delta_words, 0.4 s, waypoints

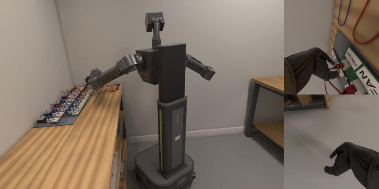R 342 389 1758, 14 68 72, -95 -12 30, 17, tips 13 19 104, 13 60 105, 5 36 62, -8 34 55, -18 33 50. L -563 460 1537, -69 70 -19, 26 0 -96, 14, tips 13 -21 104, 13 -58 105, 5 -37 62, -8 -34 56, -18 -33 50. Base. Camera 526, -2 36 93, 100 6 0

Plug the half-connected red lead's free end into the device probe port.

R right 0 close 1t500500500i500500500m500500500r500500500l501500499 L right 44 up 43 near 1 cw 8 open 1t500500500i500500500m500500500r500500499l500500500 B500500500
